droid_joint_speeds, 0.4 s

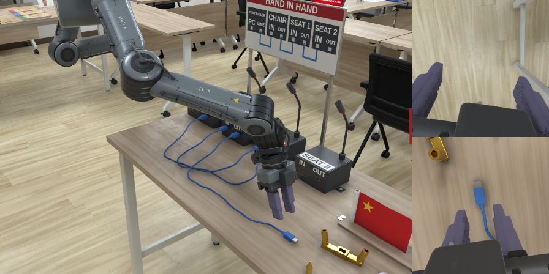R joints -4 56 5 65 -54 -42 119, 359 -717 75, 10 -33 -94, -96 -28 0, 34. L joints -26 -8 12 127 63 -91 -77, 249 350 105, 18 0 -98, 0 -100 0, 94. Torso joints 541. Camera -133 -1447 740, 32 83 -46, 93 -36 0

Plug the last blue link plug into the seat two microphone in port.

[0.39, -0.15, -0.32, -0.63, 0.38, 0.16, -0.52, 0.64, 0.00, 0.00, 0.00, 0.00, 0.00, 0.00, 0.00, 0.00, 0.000]
